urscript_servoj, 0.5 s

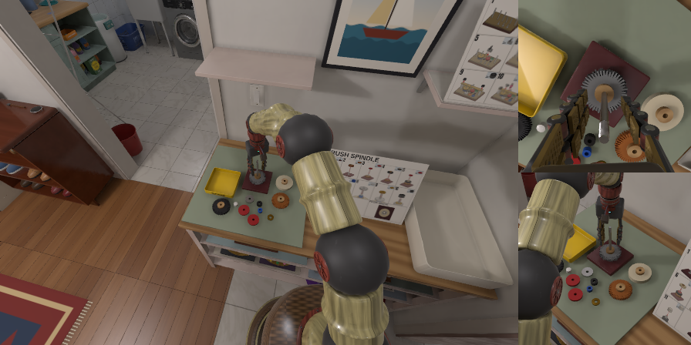R joints -19 37 25 67 0 51 -4, 697 229 952, -1 -1 -100, 40 -92 0, 47. Torso joints 286. Camera 55 198 1769, 60 2 -80, 4 -100 0
servoj([-0.3301, 0.6496, 0.4370, 1.1656, -0.0022, 0.8921, -0.0771])
rq_move(164)
set_torso([0.286])

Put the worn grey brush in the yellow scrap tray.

servoj([-0.3301, 0.7005, 0.4626, 1.1528, -0.0020, 0.8218, -0.0775])
